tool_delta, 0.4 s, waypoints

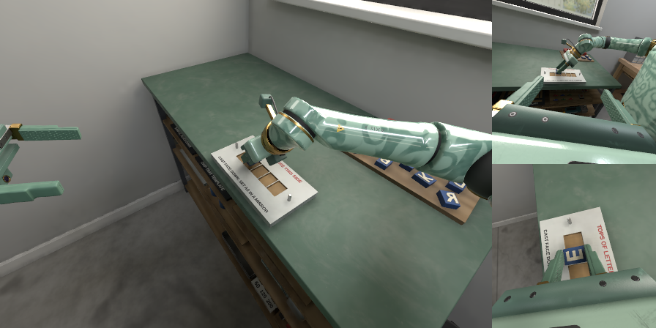R 18 378 400, -34 80 49, 82 0 58, 39. L -276 220 226, 93 21 30, 30 2 -95, 110. Base. Camera 433, 0 72 69, 100 0 0

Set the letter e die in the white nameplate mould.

R495500509500501501495 L500500500500500500500 B500500500
